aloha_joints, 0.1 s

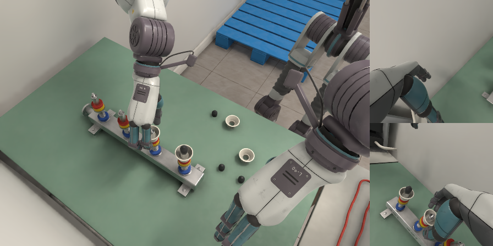R joints 110 43 -113 105 58 -41 49, 729 -93 167, 0 -1 -100, 86 50 0, 59, tips 21 18 153, 34 97 155, 9 97 154. L joints 66 43 -34 112 43 -95 39, 729 242 323, 0 0 -100, -100 0 0, 119, tips 21 13 152, 30 -130 154, 6 -130 154. Torso joints 523. Base. Camera 900 271 794, -35 -43 -83, -77 64 -2
[1.152, 0.753, -0.590, 1.949, 0.743, -1.655, 0.684, 1.00, 0.021, 0.013, 0.152, 0.030, -0.130, 0.154, 0.006, -0.130, 0.154, 1.925, 0.754, -1.970, 1.832, 1.013, -0.715, 0.853, 0.49, 0.021, 0.018, 0.153, 0.034, 0.097, 0.155, 0.009, 0.097, 0.154, 0.523, 0.000, 0.000, 0.000]

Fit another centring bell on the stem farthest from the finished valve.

[1.151, 0.753, -0.590, 1.950, 0.743, -1.655, 0.685, 1.00, 0.021, 0.013, 0.152, 0.030, -0.130, 0.154, 0.006, -0.130, 0.154, 1.937, 0.759, -1.963, 1.843, 1.028, -0.727, 0.846, 0.50, 0.021, 0.018, 0.153, 0.034, 0.098, 0.155, 0.009, 0.098, 0.154, 0.523, 0.000, 0.000, 0.000]
